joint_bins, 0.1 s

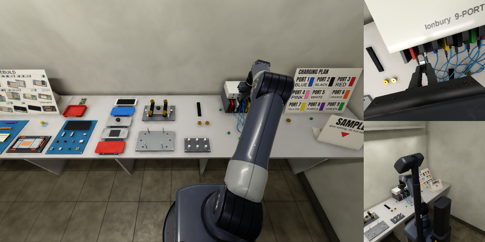R joints 22 65 39 4 73 -23, 668 -226 930, 8 5 -100, 1 -100 -5, 15. Torso joints 523. Base. Head 0 52. Camera 17 153 1541, 61 0 -79, 0 -100 0

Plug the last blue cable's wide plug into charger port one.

127 126 131 128 126 129 1 128 128 128 128 128 128
